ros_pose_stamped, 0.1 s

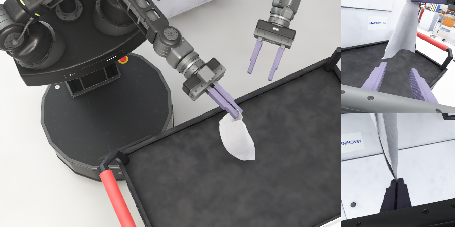R 618 266 1193, 94 29 -14, -30 95 -1, 2. L 494 419 1064, 63 -69 -35, -74 -67 -1, 49. Camera 1101 -72 2539, -38 13 -92, 42 91 -5
right_pose: {position: {x: 0.6179, y: 0.2659, z: 1.1927}, orientation: {x: -0.116, y: 0.747, z: 0.097, w: 0.648}}
right_gripper: {position: 0.0019}
left_pose: {position: {x: 0.4938, y: 0.4193, z: 1.0642}, orientation: {x: 0.750, y: -0.332, z: 0.524, w: 0.229}}
left_gripper: {position: 0.0494}

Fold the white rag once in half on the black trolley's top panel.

right_pose: {position: {x: 0.6179, y: 0.2659, z: 1.1928}, orientation: {x: -0.117, y: 0.746, z: 0.096, w: 0.648}}
right_gripper: {position: 0.0000}
